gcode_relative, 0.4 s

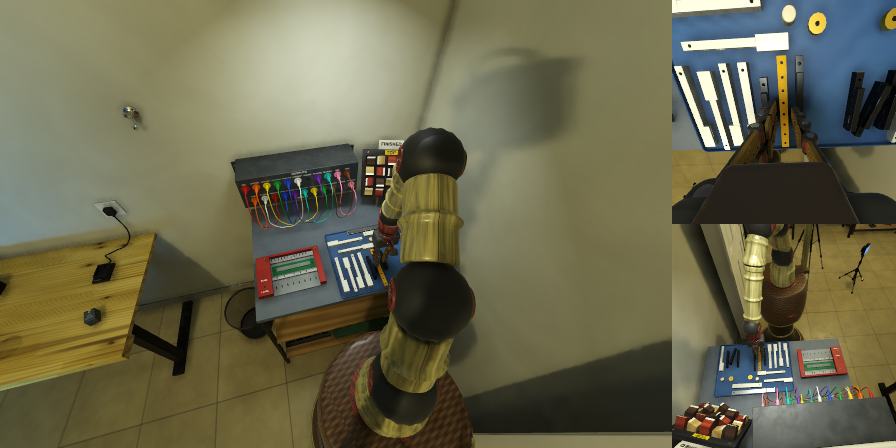R 409 -321 67, 0 1 -100, -33 -94 0, 23. Base. Camera 41 144 964, 54 -35 -76, -55 -84 0

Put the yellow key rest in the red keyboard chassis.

G91 G1 X-7.1 Y2.2 Z-1.3
